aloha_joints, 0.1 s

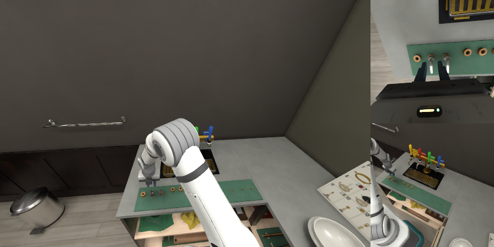R joints -50 40 104 0 32 36, 417 419 105, 4 5 -100, 24 -97 -4, 28. Torso joints 552. Base. Camera 13 162 806, 84 11 -53, 13 -99 0
[-0.865, 0.699, 1.814, 0.005, 0.559, 0.624, 0.25, 0.552, 0.000, 0.000, 0.000]

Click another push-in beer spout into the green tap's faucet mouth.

[-0.884, 0.725, 1.766, -0.009, 0.642, 0.648, 0.25, 0.552, 0.000, 0.000, 0.000]
